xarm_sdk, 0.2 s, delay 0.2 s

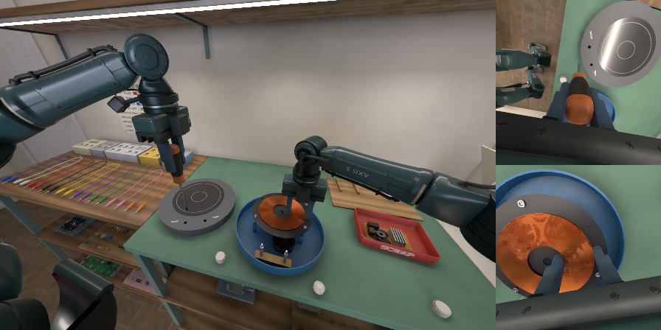R 506 17 97, -1 -1 -100, 7 -100 1, 45. L 369 311 284, 0 0 -100, 99 11 0, 29. Base. Camera 114 33 481, 80 30 -51, 35 -94 0
right.set_servo_cartesian([506.2, 16.5, 97.0, 179.6, 0.4, 4.1])
right.set_gripper_position(348)
left.set_servo_cartesian([369.0, 311.4, 284.3, -179.9, -0.1, 96.4])
left.set_gripper_position(223)
base.move(0.0, 0.0, 0.0)

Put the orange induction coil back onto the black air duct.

right.set_servo_cartesian([508.3, 18.8, 78.5, 180.0, 0.1, 3.8])
right.set_gripper_position(273)
left.set_servo_cartesian([368.7, 310.5, 284.9, -179.9, -0.2, 96.4])
left.set_gripper_position(0)
base.move(0.1, -0.1, 0.0)
